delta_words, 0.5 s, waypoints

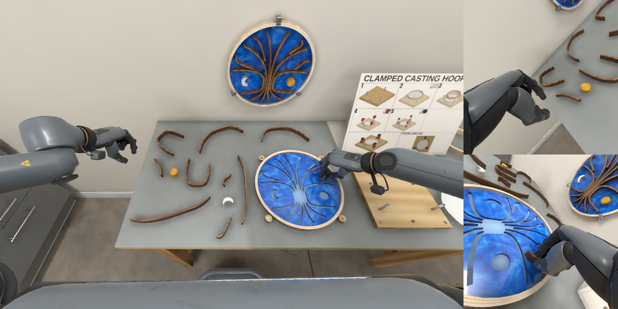R 337 576 337, -8 100 6, -71 -10 70, 0, tips 17 38 123, 24 54 125, 6 54 124, -14 43 57. L -333 478 352, 0 100 0, -24 0 -97, 10, tips 17 -28 124, 25 -65 125, 6 -44 75, -13 -41 66. Base. Camera 611, 0 81 59, 100 0 0

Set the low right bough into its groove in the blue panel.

R down 2 near 1 tipaway 1 tipright 1t505526488i499483492m500488493r500500500 L right 0 open 1t500500500i500500500m500500500r500500500 B500500500
